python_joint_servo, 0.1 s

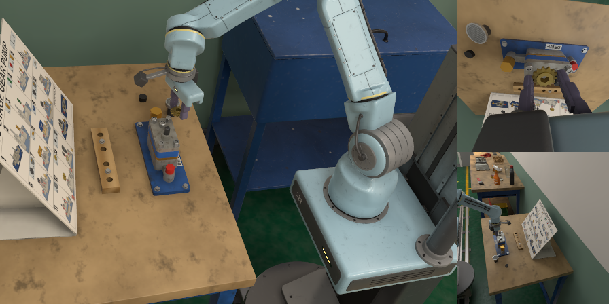R joints -113 -39 -126 106 -56 65 148, 478 -246 145, 0 1 -100, -30 95 0, 35. Torso joints 524. Camera 821 788 1071, -32 -65 -69, -94 28 17
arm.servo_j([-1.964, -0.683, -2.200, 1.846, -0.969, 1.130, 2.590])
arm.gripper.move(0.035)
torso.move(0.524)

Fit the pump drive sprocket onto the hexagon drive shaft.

arm.servo_j([-2.032, -0.712, -2.182, 1.812, -1.003, 1.165, 2.504])
arm.gripper.move(0.000)
